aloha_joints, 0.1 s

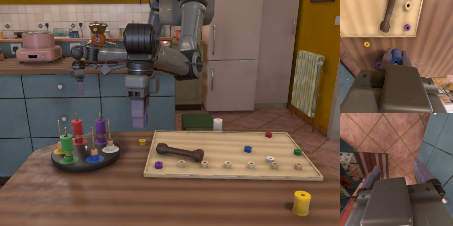R joints 11 0 2 89 0 -100 -2, 497 -261 838, 0 0 -100, 0 -100 0, 94. L joints 14 28 43 85 26 -112 78, 349 696 976, 4 6 -100, 48 87 7, 28. Torso joints 498. Base. Camera 484 1438 1247, -26 -91 -31, -96 28 -1
[0.237, 0.489, 0.743, 1.480, 0.458, -1.960, 1.369, 0.30, 0.194, 0.006, 0.031, 1.553, -0.003, -1.747, -0.029, 1.00, 0.498, 0.000, 0.000, 0.000]

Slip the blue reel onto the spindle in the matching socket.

[0.375, 0.539, 0.629, 1.339, 0.452, -1.959, 1.429, 0.25, 0.194, 0.006, 0.032, 1.552, -0.003, -1.747, -0.030, 1.00, 0.498, 0.000, 0.000, 0.000]
